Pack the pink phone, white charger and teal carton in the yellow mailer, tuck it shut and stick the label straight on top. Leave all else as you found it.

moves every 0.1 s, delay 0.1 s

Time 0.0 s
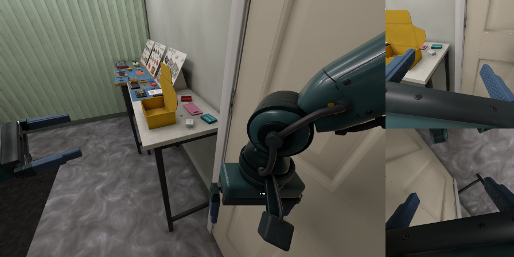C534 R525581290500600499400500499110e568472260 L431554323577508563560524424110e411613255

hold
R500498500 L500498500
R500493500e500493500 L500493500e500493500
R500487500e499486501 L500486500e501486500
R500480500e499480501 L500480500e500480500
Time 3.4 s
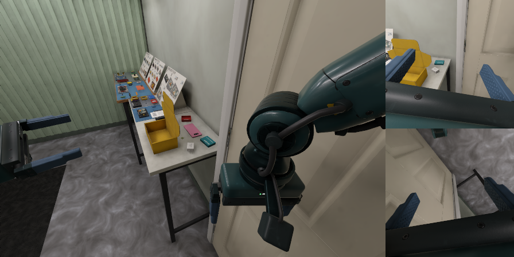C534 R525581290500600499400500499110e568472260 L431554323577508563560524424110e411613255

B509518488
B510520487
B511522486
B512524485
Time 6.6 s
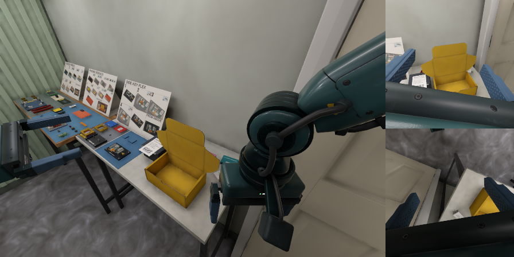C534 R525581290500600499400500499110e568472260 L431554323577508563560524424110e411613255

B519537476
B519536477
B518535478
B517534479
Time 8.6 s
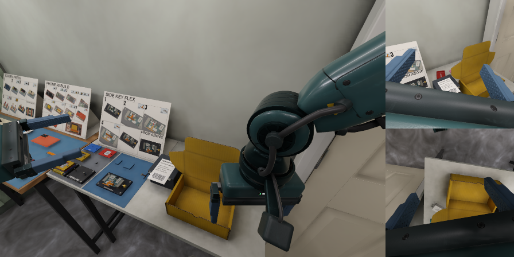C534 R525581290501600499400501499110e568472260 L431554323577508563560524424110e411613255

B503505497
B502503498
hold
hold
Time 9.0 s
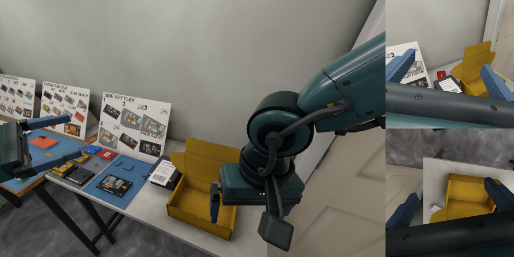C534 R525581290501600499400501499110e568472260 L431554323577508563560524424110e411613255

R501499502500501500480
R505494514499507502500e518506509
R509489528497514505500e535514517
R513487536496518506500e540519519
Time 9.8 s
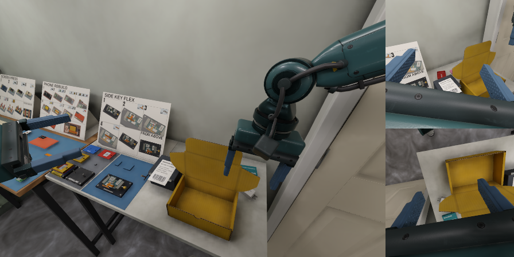C534 R532574311488599494407491536090e589484271 L431554323577508563560524424110e411613255

R511493539496518506500e522526518
R510496539497518506500e518526519
R509500540497518505500e514528520
R507506540497518505500e510529522
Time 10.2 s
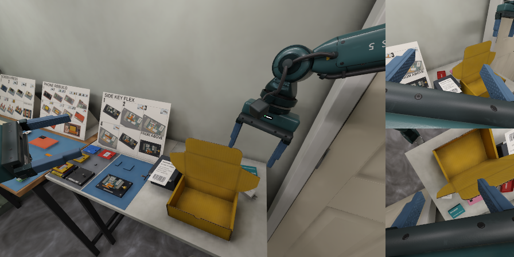C534 R536572326480598493419487557090e596493277 L431554323577508563560524424110e411613255

R504512539497518506500e507530523
R501517538497518506500e505531523
R499522535497518506500e503533522
R497526532497518506500e502534520
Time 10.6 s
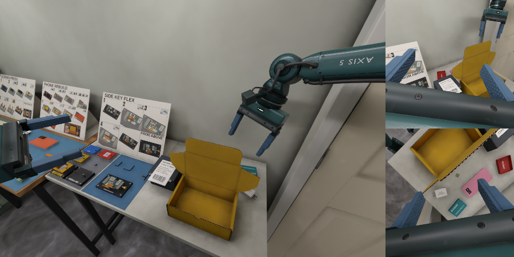C534 R538579344470595495441486579090e599509289 L431554323577508563560524424110e411613255

R495529530497518506500e500534519
R493531528497518506500
R491532526497518506500
R490533525497518506500
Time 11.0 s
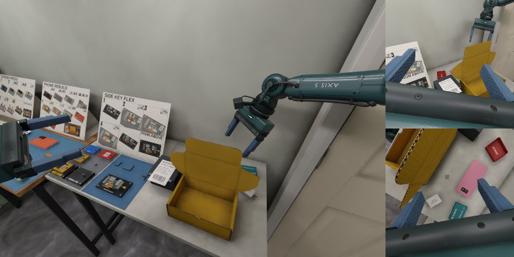C534 R535593356461592499465486593090e598521297 L431554323577508563560524424110e411613255

R490534523496518506500
R490535522496519506500
R490534522497519506500
R490535521497518506500
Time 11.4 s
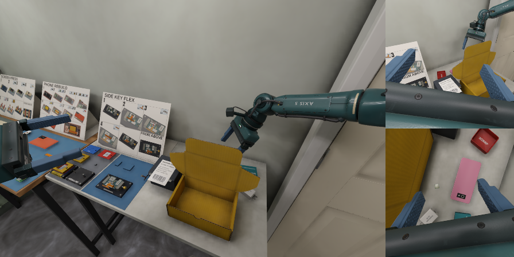C534 R531606364455589504489490599090e594529301 L431554323577508563560524424110e411613255

R490535520497518506500
R489536520497518506500
R490536520497518506500e484524508
R492537517497518506500
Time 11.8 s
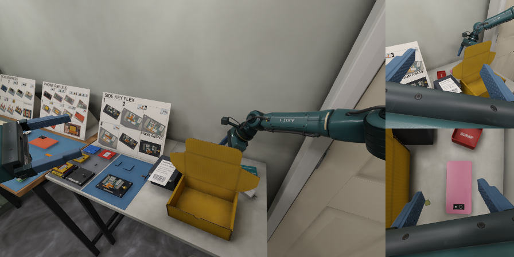C534 R527623374449585514520496598090e587543307 L431554323577508563560524424110e411613255

R493535514497517506500
R496522508498510504500
hold
hold
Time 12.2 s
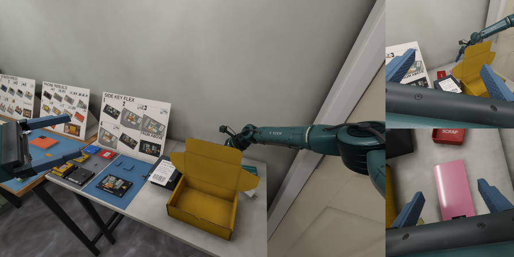C534 R525632377447583519535500594090e583550308 L431554323577508563560524424110e411613255

hold
R499517501
R499533501500499500500
R499532500
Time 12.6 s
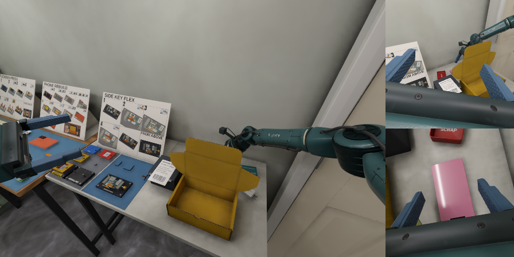C534 R524639378447583519534500594090e581556308 L431554323577508563560524424110e411613255

R500519501
R500509501
hold
hold
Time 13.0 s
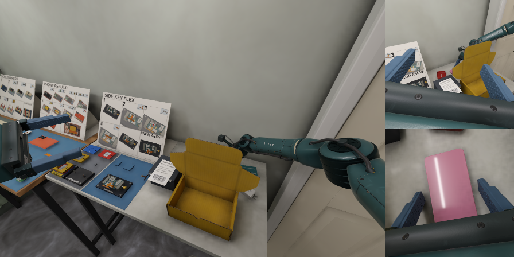C534 R524644378447583519534500594090e579560308 L431554323577508563560524424110e411613255

R500500499500500500466
hold
R500500500
hold
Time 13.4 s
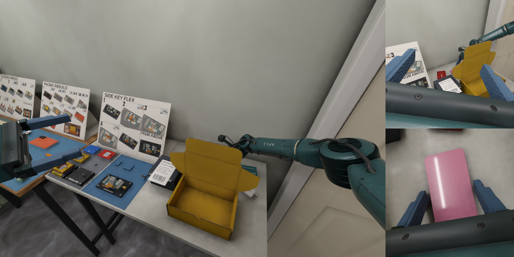C534 R524644378447583519534500594070e579560308 L431554323577508563560524424110e411613255

hold
hold
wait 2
R500487500
R499472499
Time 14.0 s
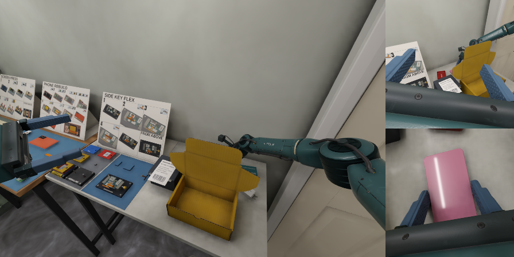C534 R524643377447583519534500594070e580559308 L431554323577508563560524424110e411613255

R498456498
R495448493e513457499 Le500500500
R494444492499500500500e512455496
R493445490e510458494
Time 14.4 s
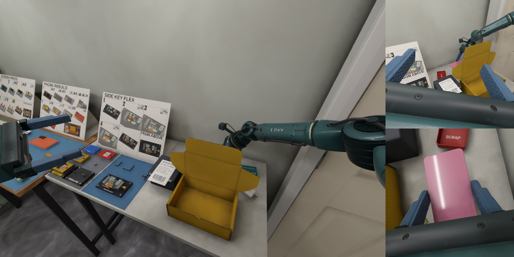C534 R523622376447583519534500594070e585542307 L431554323577508563560524424110e411613255

R493445489499501501500e509459492
R492445488499501501500
R491446486
R490447485499500501500
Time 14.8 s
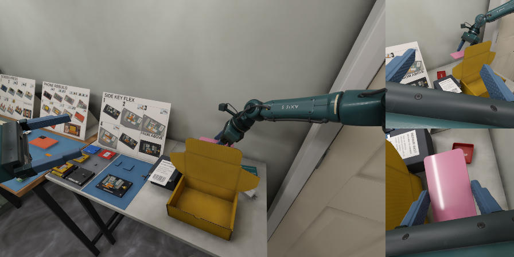C534 R519600371447583519536501593070e588525303 L431554323577508563560524424110e411613255

R490448482499501501500
R489450478
R487454473e502465482
R485459468499500500500e501466480
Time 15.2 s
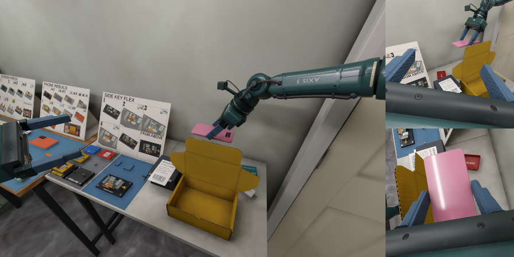C534 R515578362447582519537502593070e591511296 L431554323577508563560524424110e411613255

R483469460e505473480
R482480454e507479481
R482495451e504481482
R482508451e497481485
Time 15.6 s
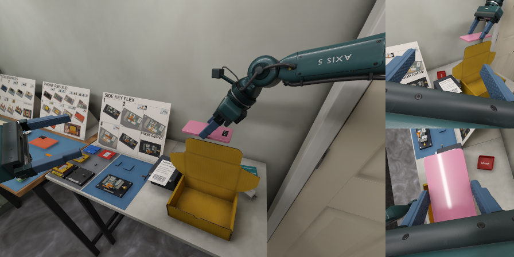C534 R508569344447582519538503593070e592500288 L431554323577508563560524424110e411613255

R484522453500499499500e491482490
R488531459501499499500
R493541467
R497545477
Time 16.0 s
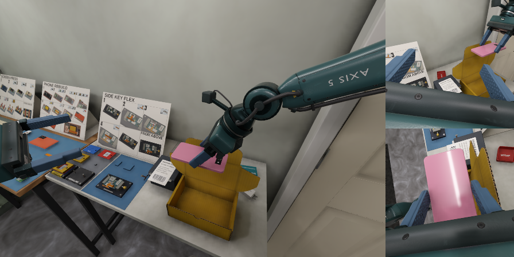C534 R502582326447582520537502593070e586493286 L431554323577508563560524424110e411613255

R500539487500500499500
R502528496e481502510
R503522500e494510512
R503521501e502516514
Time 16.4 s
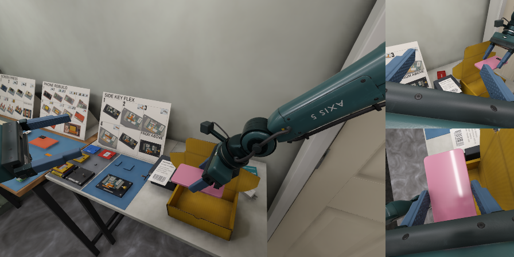C534 R503595323448583520537501593070e578494290 L431554323577508563560524424110e411613255

R504524502e508523516
R506533506501500500500e523543522
R509542511e533563524
R511546514e533570519
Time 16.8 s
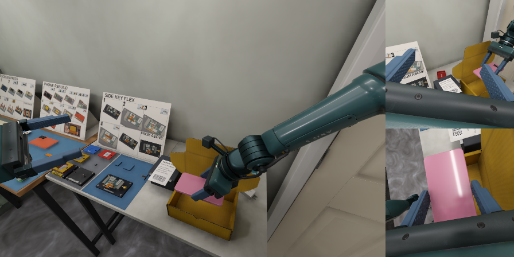C534 R505607324448583520536501593070e582504297 L431554323577508563560524424110e411613255

R510544512e527563511
R507528507501500500500e516540504
R503510503e507516500
Re503502499
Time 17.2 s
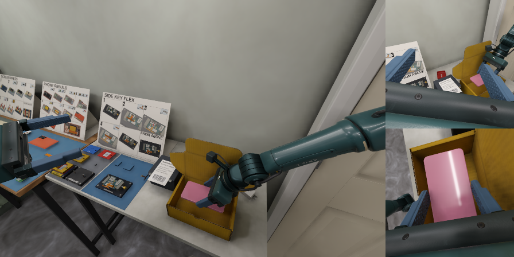C534 R508622328448583520536500593070e593529302 L431554323577508563560524424110e411613255

hold
hold
hold
R500518500500499500500e504526502
R500536501e509547502
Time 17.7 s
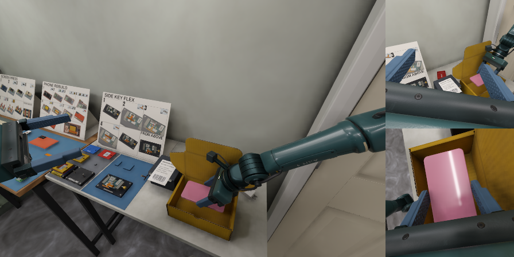C534 R508625328448583520536500593070e594532303 L431554323577508563560524424110e411613255

R502544502e505549502
R501539502
R500529500
R500519500500500500510
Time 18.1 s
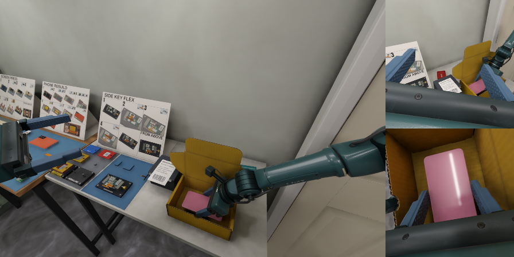C534 R508641328448583520535500594070e594549303 L431554323577508563560524424110e411613255

R500509500
R500503500
hold
hold
hold
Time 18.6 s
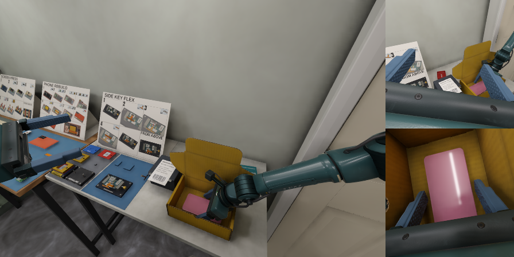C534 R508643328448583520535500594080e594551303 L431554323577508563560524424110e411613255

R500488501501504501500
R501475501501508502500
R505462498500512503500e523493486
R511456494498515504500e527488482
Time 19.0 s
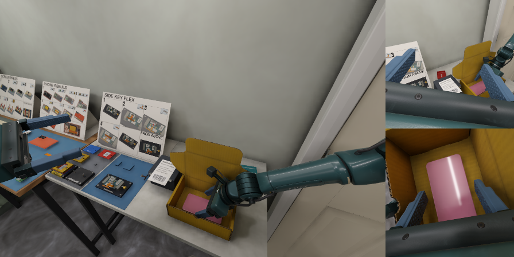C534 R509634328448581526545501589080e600550299 L431554323577508563560524424110e411613255

R522461485497517503500e532491475
R533472478496517502472e536494468
R541483474496517502500e538497461
R545490475496516501500
